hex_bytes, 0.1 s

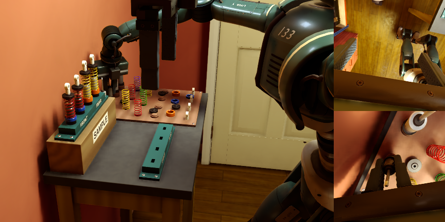R -195 498 1204, -13 97 23, 86 -1 51, 19. L -7 159 480, 0 100 0, 19 0 98, 110. Base. Camera 547, 1 43 90, 100 -1 0

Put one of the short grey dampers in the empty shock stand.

81380675A800800800E1C800800800800800800000800800800
